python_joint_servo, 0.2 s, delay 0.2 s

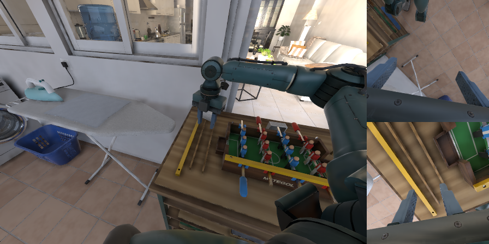R joints 102 55 -98 101 98 -91 -78, 461 -272 154, -1 0 -100, -84 -54 1, 44. L joints 3 135 40 116 149 -97 46, 266 232 394, 0 0 -100, 0 100 0, 110. Torso joints 401. Base. Head -22 38. Camera 110 -32 481, 73 -30 -61, -37 -93 0
right.servo_j([1.787, 0.965, -1.708, 1.766, 1.712, -1.594, -1.353])
right.gripper.move(0.044)
left.servo_j([0.046, 2.362, 0.698, 2.020, 2.602, -1.701, 0.809])
left.gripper.move(0.110)
torso.move(0.401)
base.move(0.000, 0.000, 0.000)
head.move(-0.384, 0.661)

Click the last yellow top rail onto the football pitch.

right.servo_j([1.774, 0.783, -1.707, 1.548, 1.725, -1.583, -1.645])
left.servo_j([0.047, 2.362, 0.698, 2.023, 2.602, -1.699, 0.810])
torso.move(0.402)
head.move(-0.382, 0.661)
